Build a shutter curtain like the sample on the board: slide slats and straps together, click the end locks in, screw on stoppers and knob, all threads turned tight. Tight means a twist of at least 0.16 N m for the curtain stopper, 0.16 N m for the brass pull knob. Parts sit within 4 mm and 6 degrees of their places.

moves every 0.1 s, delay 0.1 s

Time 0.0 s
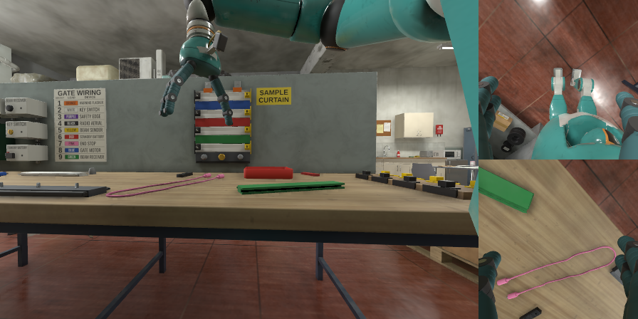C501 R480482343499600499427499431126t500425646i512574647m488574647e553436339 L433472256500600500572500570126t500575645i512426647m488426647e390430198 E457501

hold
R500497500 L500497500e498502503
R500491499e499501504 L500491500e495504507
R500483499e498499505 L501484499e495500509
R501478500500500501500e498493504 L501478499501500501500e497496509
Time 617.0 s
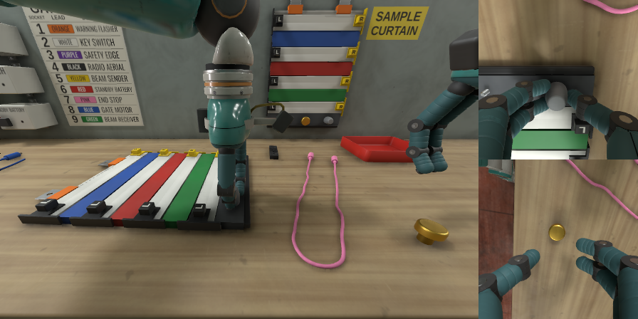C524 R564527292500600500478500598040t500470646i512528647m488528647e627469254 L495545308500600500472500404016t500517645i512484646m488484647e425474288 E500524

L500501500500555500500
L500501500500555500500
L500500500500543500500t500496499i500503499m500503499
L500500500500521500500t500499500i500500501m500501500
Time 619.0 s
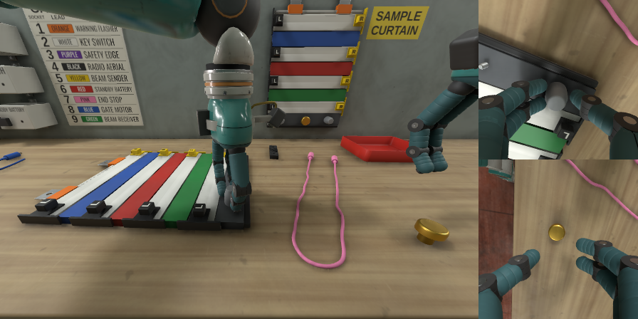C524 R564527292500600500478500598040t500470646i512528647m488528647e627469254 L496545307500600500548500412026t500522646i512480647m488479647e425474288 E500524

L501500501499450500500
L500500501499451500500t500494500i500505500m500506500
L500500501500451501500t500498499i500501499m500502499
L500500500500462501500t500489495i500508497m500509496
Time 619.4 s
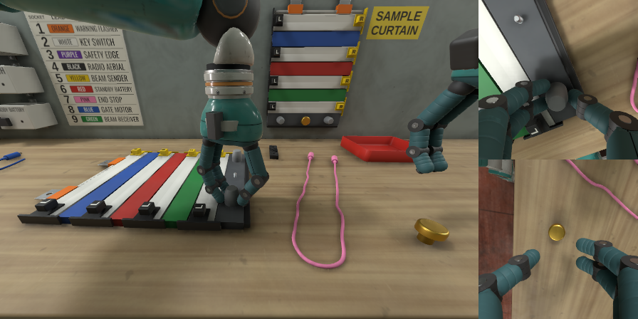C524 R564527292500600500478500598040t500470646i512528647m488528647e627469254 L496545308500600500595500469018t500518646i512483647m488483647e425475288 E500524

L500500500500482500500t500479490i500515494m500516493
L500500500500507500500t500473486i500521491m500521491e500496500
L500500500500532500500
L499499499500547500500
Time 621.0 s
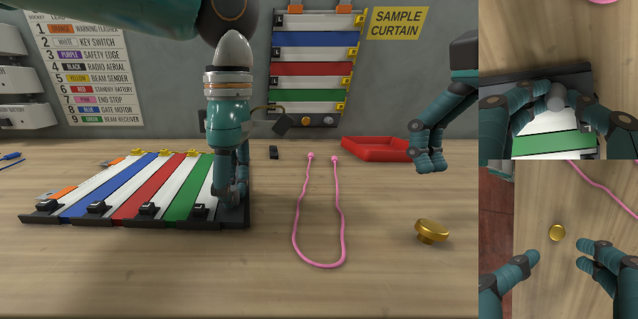C524 R564527292500600500478500598040t500470646i512528647m488528647e627469254 L495546308500600500467500406014t500516645i512485646m488485646e425474288 E500524

L500502500500507500500
hold
hold
L500502500500514500500
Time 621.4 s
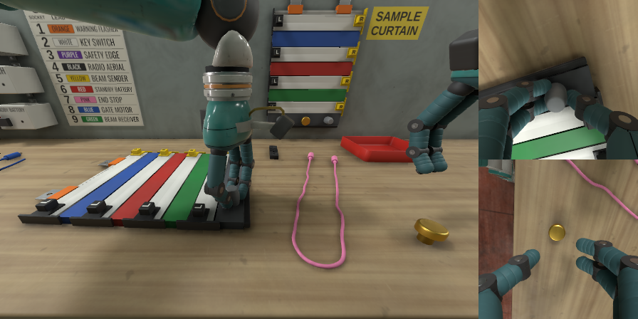C524 R564527292500600500478500598040t500470646i512528647m488528647e627469254 L495546308500600500458500409014t500516645i512485646m488485646e425474288 E500524

L500502500500526500500e500497500
L500502500500519500500
hold
hold
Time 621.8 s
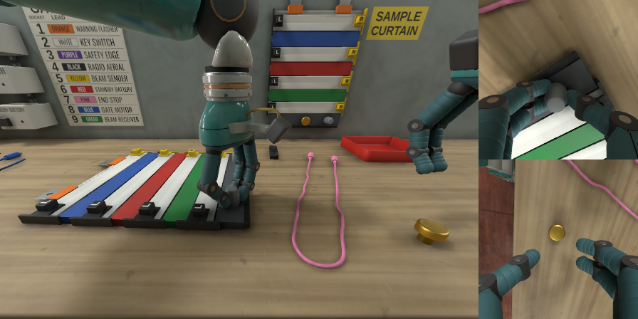C524 R564527292500600500478500598040t500470646i512528647m488528647e627469254 L495546308500600500438500421014t500516645i512485646m488485646e425473288 E500524

L500502500500514500500
L500502500500527500500
L500502500500520500500
hold
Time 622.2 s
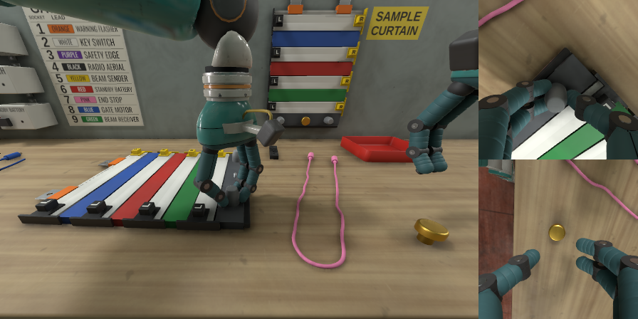C524 R564527292500600500478500598040t500470646i512528647m488528647e627469254 L495546308500600500420500439014t500516645i512485646m488485646e425473288 E500524

hold
L500501500500514500500
L500501501500526500500
L500502500500519500500
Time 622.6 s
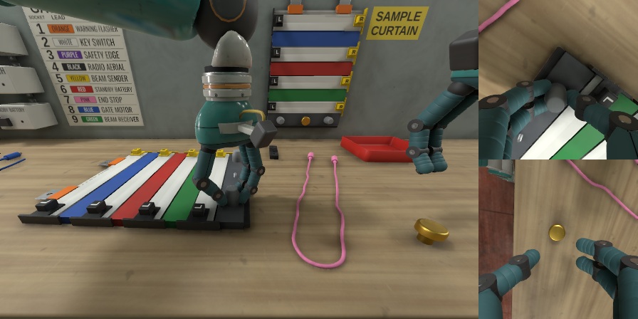C524 R564527292500600500478500598040t500470646i512528647m488528647e627469254 L495546308500600500410500457014t500516645i512485646m488485646e425473288 E500524

L500501500500507500500
hold
hold
L501501500500499500500t500481491i500516494m500515494
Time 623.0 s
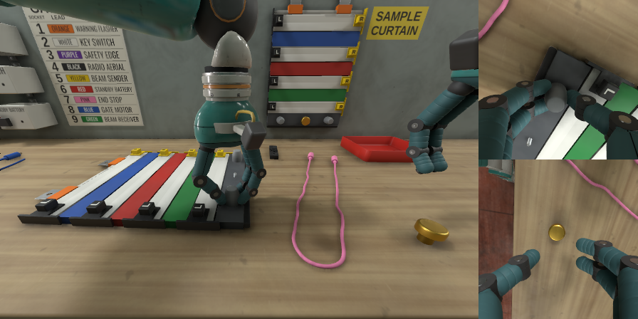C524 R564527292500600500478500598040t500470646i512528647m488528647e627469254 L495546308500600500408500462014t500516645i512485646m488485646e425473288 E500524

Lt500493497i500506498m500505498
L500501500500499499500t500501500i500499500m500499500
Lt500502500i500498500m500498500
L500502499500500500500t500503500i500497500m500497500
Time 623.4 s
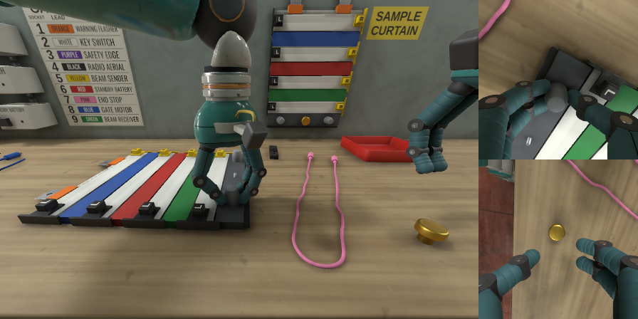C524 R564527292500600500478500598040t500470646i512528647m488528647e627469254 L495546308501600500408501460018t500518645i512483646m488484646e424473288 E500524

Lt500502500
L500501500m500498500
Li500499500m500498500
Li500499500m500498500
L500501500500492500500
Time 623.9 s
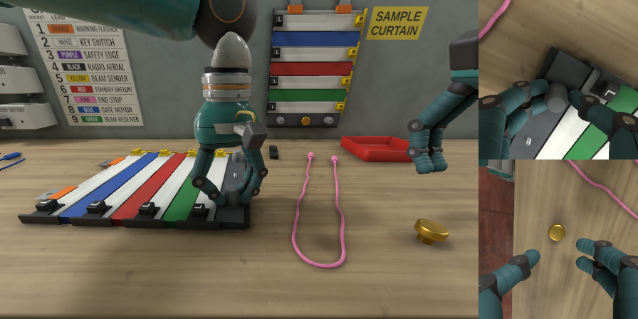C524 R564527292500600500478500598040t500470646i512528647m488528647e627469254 L495546308500600500408500461021t500519645i512481646m488481646e425474288 E500524

L500501500500475500500
L500501499499462500500t500502500
L500501499499457500500
L501501500500456500500t500497501i500504501m500503501
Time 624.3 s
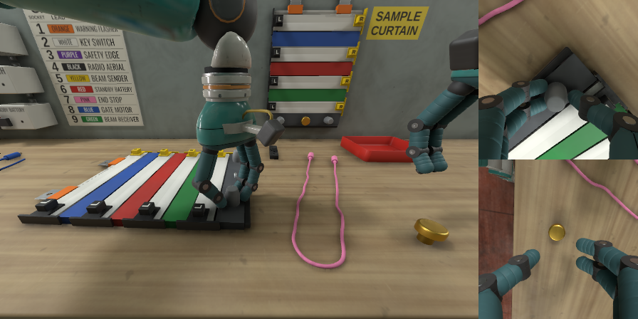C524 R564527292500600500478500598040t500470646i512528647m488528647e627469254 L495546308500600500437500422023t500520645i512480646m488481646e424474288 E500524

L501501500500456500500t500497501
L500501499499457500500t500497501m500504501
L500502500499457501500t500502500i500499500m500505500
L500502500499464501500t500496499i500503499m500503499
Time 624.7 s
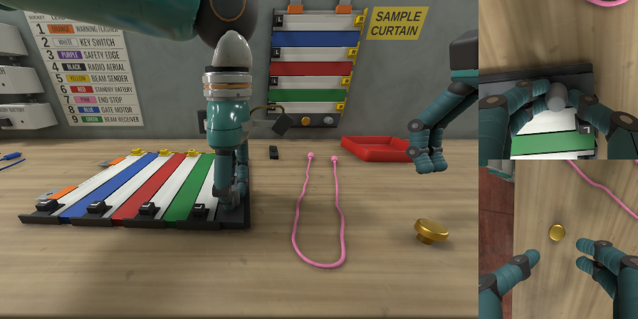C524 R564527292500600500478500598040t500470646i512528647m488528647e627469254 L496546308500600500504500400019t500520646i512483647m488483647e425475288 E500524

L500502500500482500500t500485494i500511496m500510496
L499502499500500500500t500475488i500518492m500516493
L499501500500515500500t500473486i500521491m500520492
L499501500500520500500m500519492e500496500
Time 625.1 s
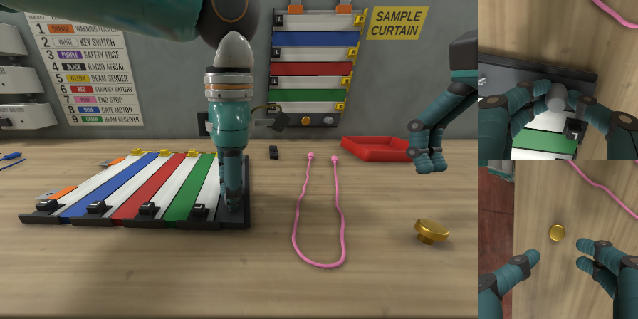C524 R564527292500600500478500598040t500470646i512528647m488528647e627469254 L495546308500600500499500400014t500516645i512485646m488486646e425475288 E500524

L500501500500512500500
hold
hold
hold
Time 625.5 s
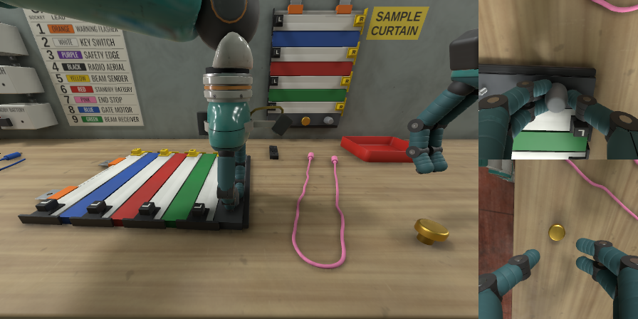C524 R564527292500600500478500598040t500470646i512528647m488528647e628469254 L495546308500600500493500400014t500516644i512485646m488486646e425474288 E500524

L501500500500499500500t500486494i500512496m500510496
L501500500500497500500t500499500i500501500m500501500
L501499500500496500500t500501500i500499500m500499500
L500499500500496500500t500502500i500497500m500498500
Lt500503500i500497500m500497500
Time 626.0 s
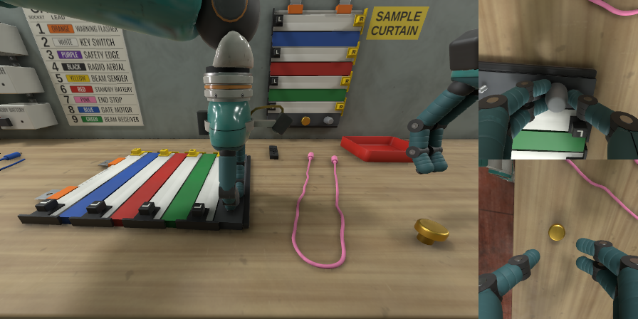C524 R564527292500600500478500598040t500470646i512528647m488528647e627469254 L495546307500600500498500400018t500518645i512483646m488484646e425474288 E500524

Lt500503500i500496500m500496500
hold
Li500497500m500497500
L500498500t500502500m500498500
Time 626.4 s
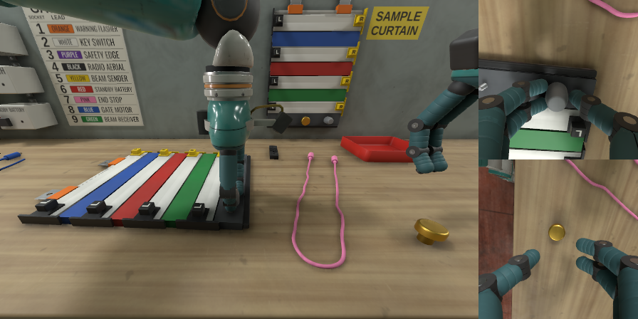C524 R564527292500600500478500598040t500470646i512528647m488528647e627469254 L495545308500600500499500400025t500521645i512480646m488480646e425474288 E500524

L500490500m500498500
L499482500i500499500
L494480498t500501500
L488482496
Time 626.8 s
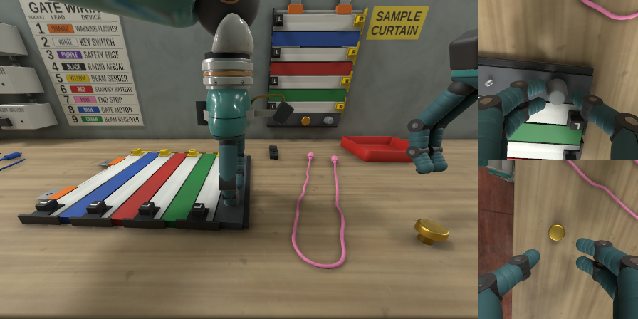C524 R564527292500600500478500598040t500470646i512528647m488528647e627469254 L495540307500600500499500400028t500523645i512478646m488478646e423470288 E500524

L476486493m500499500
L464491489
L456493486
L454493485
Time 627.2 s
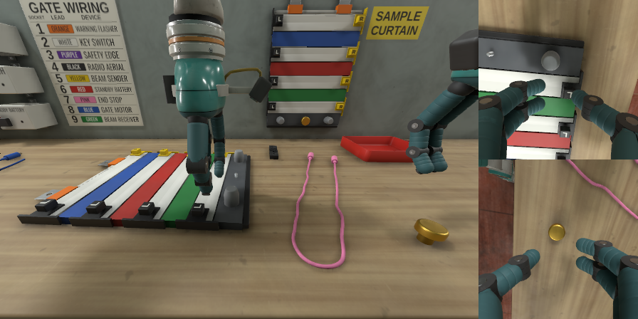C524 R564527292500600500478500598040t500470646i512528647m488528647e627469254 L480534302500600500499500400029t500524645i512478646m488477646e409466283 E500524

L453492485
L453492485
L453492485e459488469
L454493485e461487466
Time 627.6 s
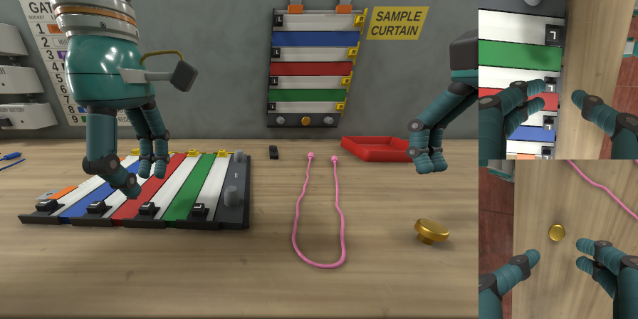C524 R564527292500600500478500598040t500470646i512528647m488528647e627469254 L462531296500600500499500400029t500524645i512478646m488477646e390462271 E500524

L456493485
L461494487
L471495491
L481497494
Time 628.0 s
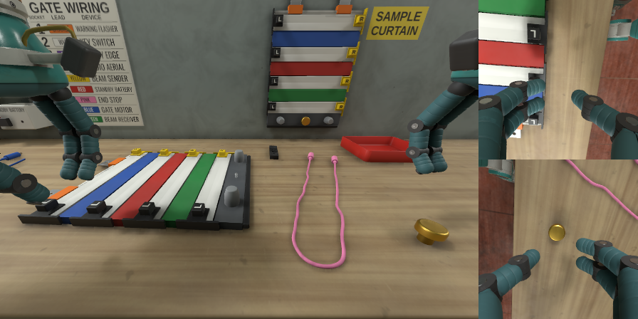C524 R564527292500600500478500598040t500470646i512528647m488528647e628469254 L444528290500600500499500400029t500524645i512478646m488477646e377459256 E500524

L491498497
hold
L500500501
hold
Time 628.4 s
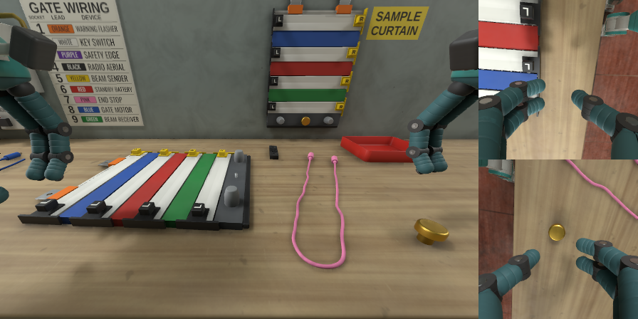C524 R564527292500600500478500598040t500470646i512528647m488528647e627469254 L440527289500600500499500400029t500524645i512478646m488477646e376458254 E500524

hold
hold
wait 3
R500508499
R499517498
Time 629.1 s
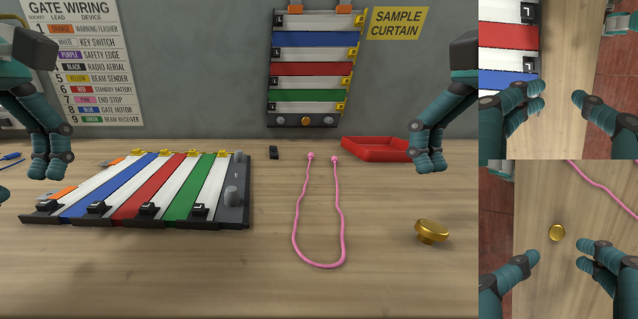C524 R564528292500600500478500598040t500470646i512528647m488528647e628470254 L440527289500600500499500400029t500524645i512478646m488477646e376458254 E500524

R498524498
R498526498
R499522498
R500517499
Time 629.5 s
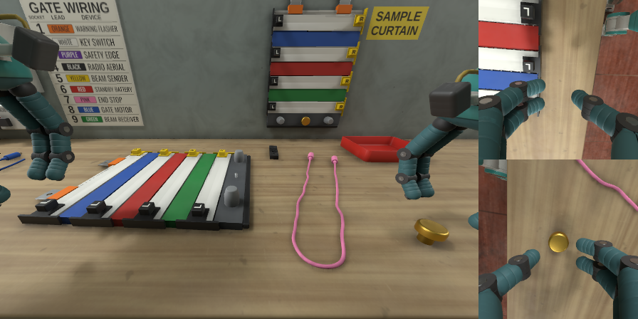C524 R564538291500600500478500598040t500470646i512528647m488528647e627475254 L440527289500600500499500400029t500524645i512478646m488477646e376458254 E500524

R500515500 L500500500
R500514500
R500512500
R500511500
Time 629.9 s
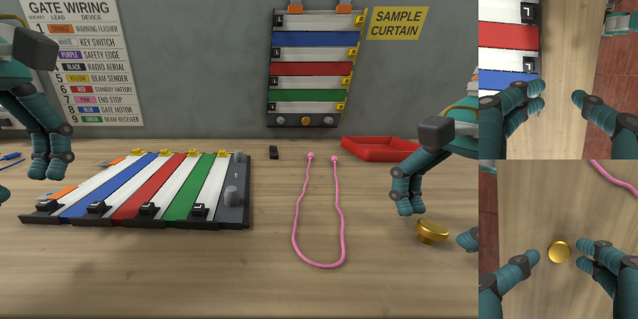C524 R564545291500600500478500598040t500470646i512528647m488528647e627478254 L440527289500600500499500400029t500524645i512478646m488477646e376458254 E500524

R500507500
hold
hold
Rt500505500i500496500m500496500
Rt500506500i500495500m500495500
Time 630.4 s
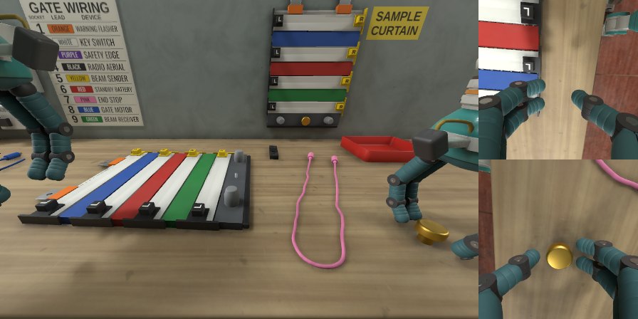C524 R564546291500600500478500598039t500471646i512527647m488527647e627479254 L440527289500600500499500400029t500524645i512478646m488477646e376458254 E500524

Rt500506500i500495500m500495500
Rt500506500i500495500m500495500
Rt500506500i500495500m500495500
Rt500506500i500495500m500495500
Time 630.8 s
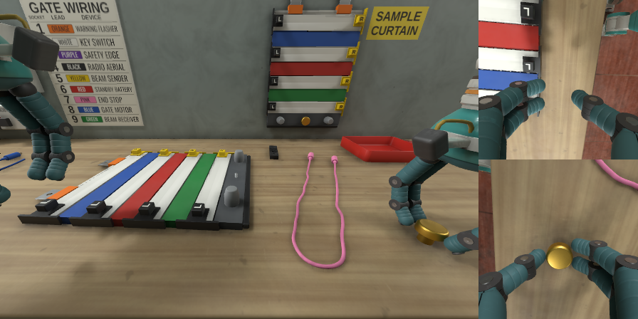C524 R564546291500600500478500598024t500479646i512520647m488521647e627479254 L440527289500600500499500400029t500524645i512478646m488477646e376458254 E500524

Rt500501500i500495500m500495500
Rt500502499i500499500m500499500
Rt500507498i500497499m500496499
Rt500512496i500495498m500494498
Rt500513495i500492497m500491497
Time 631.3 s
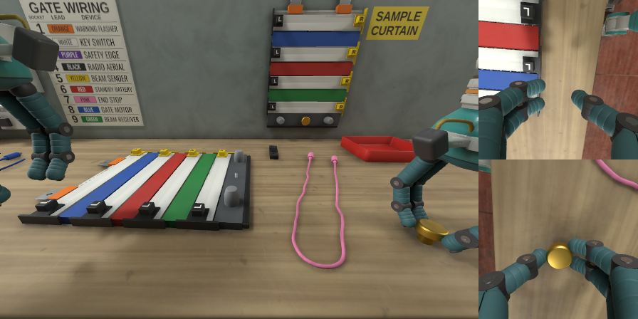C524 R564546291500600500478500598021t500481646i512519647m488520647e627479254 L440527289500600500499500400029t500524645i512478646m488477646e376458254 E500524

hold
Rt500512496i500491497m500490497
hold
hold
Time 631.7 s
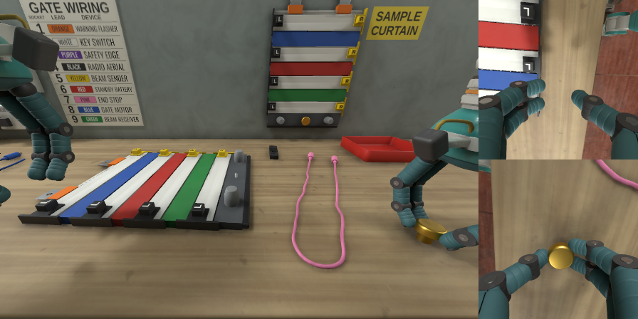C524 R564546291500600500478500598020t500482646i512519647m488520647e627479254 L440527289500600500499500400029t500524645i512478646m488477646e376458254 E500524

R500490500
R499480501
R494478504500498500500 L500500500
R486481508500496500500
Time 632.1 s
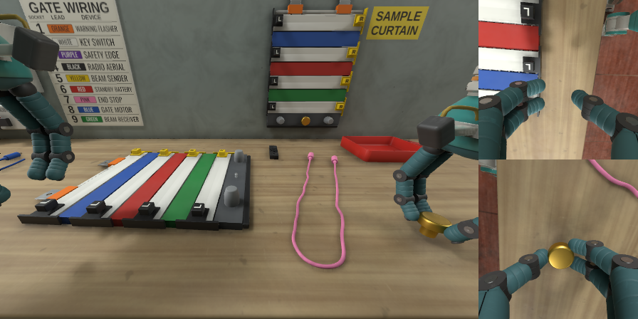C524 R563540292500600500477500597020t500482646i512519647m488520647e627476256 L440527289500600500499500400029t500524645i512478646m488477646e376458254 E500524

R473486516500493500500
R463490523500490500500
R457493526500488499500
R455494527500487499500
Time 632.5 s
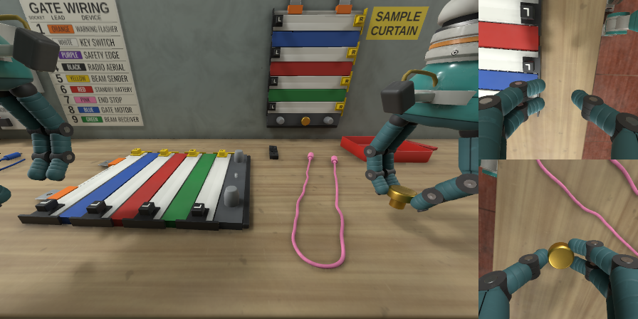C524 R548535301500600500464500593020t500482646i512519647m488520647e614479269 L440527289500600500499500400029t500524645i512478646m488477646e376458254 E500524

R454496528500487500500
R454499528500487501500
R455500527501488500500
R455499527501488500500
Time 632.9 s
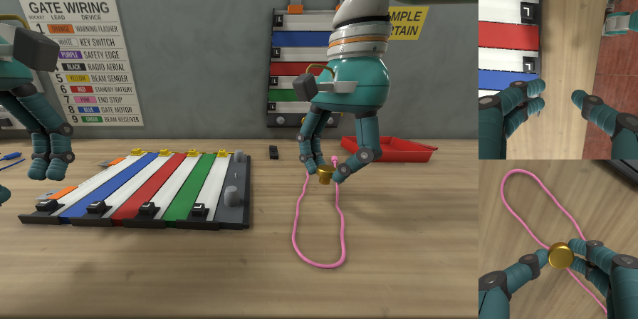C524 R530534312500600499448501585020t500482646i512519647m488520647e594481283 L440527289500600500499500400029t500524645i512478646m488477646e376458254 E500524

R454499527500487500500
R455500527500487500500
R457500526501488501500
R461499524501489501500
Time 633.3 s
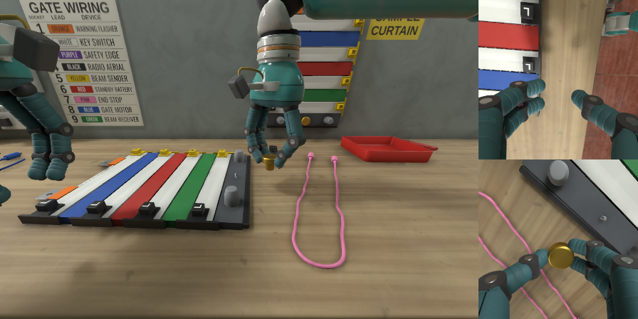C524 R510534324501600499433501574020t500482646i512519647m488520647e572480290 L440527289500600500499500400029t500524645i512478646m488477646e376458254 E500524

R471499518501492500500
R481500511501495500500
R491500505
R498500502
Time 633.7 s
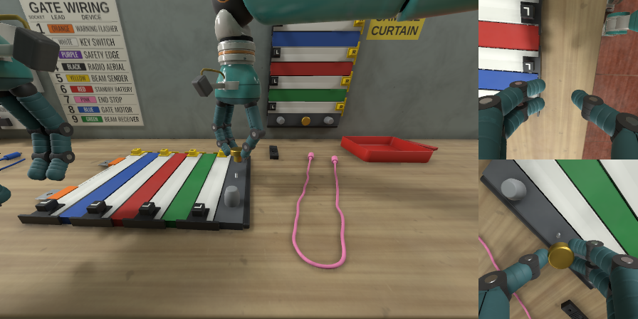C524 R499534331501600500425501566020t500482646i512519647m488520647e560479291 L441527289500600500499500400029t500524645i512478646m488477646e376458254 E500524

hold
hold
R501505497500499501500
R502511494500498501500t500511496m500489496
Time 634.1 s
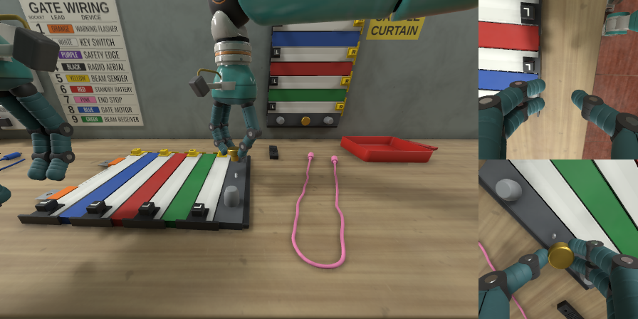C524 R499534331500600500425500566020t500482646i512519647m488520647e561479291 L440527289500600500499500400029t500524645i512478646m488477646e376458254 E500524

R503512494500498500500
R502509496
R501507498
R500506500
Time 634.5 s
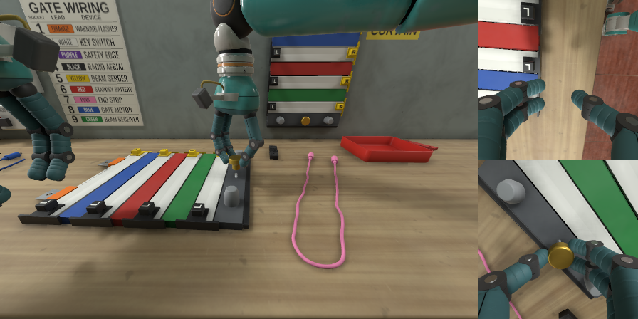C524 R499539329500600500423500564020t500482646i512519647m488519647e563482290 L440527289500600500499500400029t500524645i512478646m488477646e376458254 E500524

R500506500
R500505500
R500503500
hold
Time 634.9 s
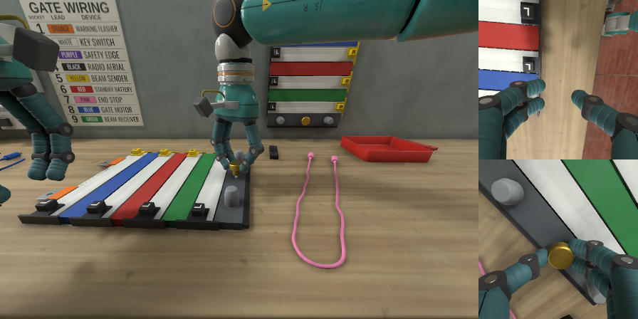C524 R499542329500600500423500564020t500482646i512519647m488519647e562483290 L440527289500600500499500400029t500524645i512478646m488477646e376458254 E500524

hold
hold
R500501500
R500502500500503500500
R500502500500523500500
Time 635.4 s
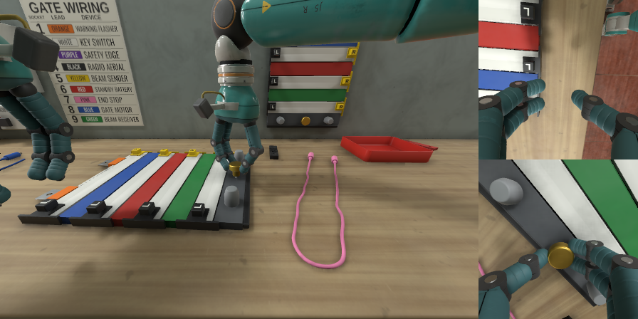C524 R499542329500600500425500566020t500482646i512519647m488519647e562483290 L440527289500600500499500400029t500524645i512478646m488477646e376458254 E500524

R499500500500544500500
R499500500500553500500
R499500500500554500500
R499500500500555500500
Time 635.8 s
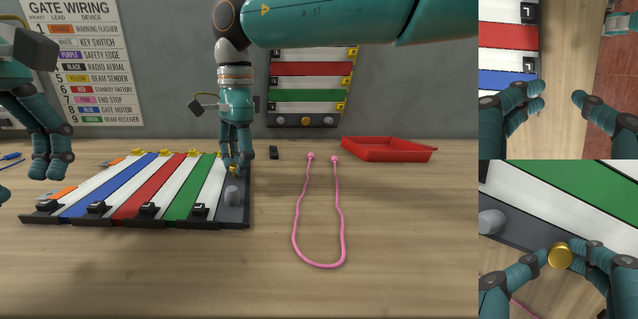C524 R499542329500600500478500598020t500481646i512519646m488519647e562484290 L440527289500600500499500400029t500524645i512478646m488477646e376458254 E500524

R499500500500555500500
R499500500500555500500
R499500500500555500500e498507499
R499500500500555500500
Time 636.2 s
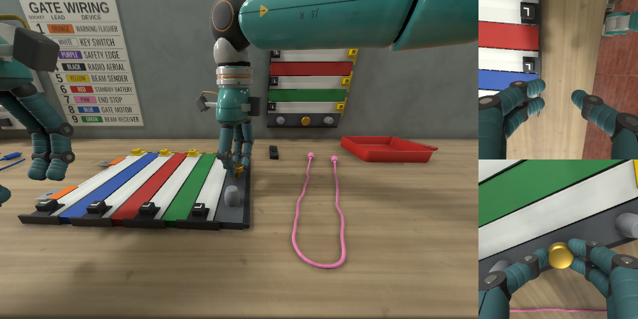C524 R499542329500600500557500582020t500482646i512519646m488519647e561486290 L440527289500600500499500400029t500524645i512478646m488477646e376458254 E500524

R499500500500554500500
R499500500500555500500
R499500501500555500500
R500500501500555500500
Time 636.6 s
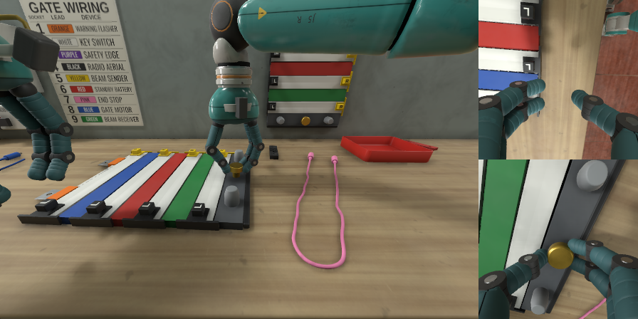C524 R498542329500600500599500513020t500482646i512519646m488519647e561488289 L440527289500600500499500400029t500524645i512478646m488477646e376458254 E500524

R500500501500555500500e497508498
R500500501500555500500
R500500501500554500500
R500500501500555499500
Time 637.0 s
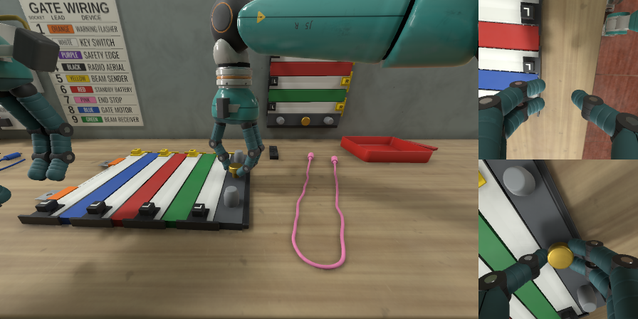C524 R499543330499600500577500436020t500482646i512519646m488519647e560491289 L440528289500600500499500400029t500524645i512478646m488477646e376458254 E500524

R500500500500555499500
R501500500500555500500
R501500500500555500500e499510498
R501500500500554500500
